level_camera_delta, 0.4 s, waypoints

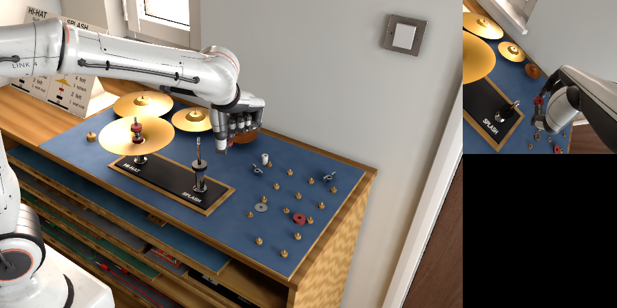R 5 600 892, 3 100 3, 32 -4 95, 9, tips 24 44 154, 25 87 156, 9 61 94, -14 58 84, -30 58 76. Base. Camera 752, 1 58 82, 100 -2 0

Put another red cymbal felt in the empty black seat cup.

R442460487500485501491t500503499i500496499m500501498r499502498l500501499 B500501500
